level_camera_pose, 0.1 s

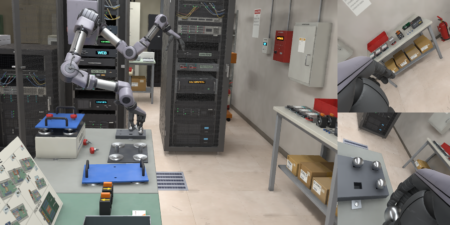R -165 574 2020, 0 100 0, 58 0 81, 23, tips 15 27 124, 22 64 125, 5 65 125, -12 42 56, -27 39 52. L 50 162 2585, 0 100 0, -99 0 -14, 96, tips 15 12 123, 26 -105 124, 5 -106 125, -16 -106 122, -40 -102 103. Base. Camera 668, 1 23 97, 100 -4 0
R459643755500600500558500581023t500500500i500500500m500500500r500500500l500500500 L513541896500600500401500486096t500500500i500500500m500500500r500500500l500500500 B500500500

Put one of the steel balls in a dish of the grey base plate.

R463645743500600500558500581007t503526490i499485495m500485493r500502499l500501499
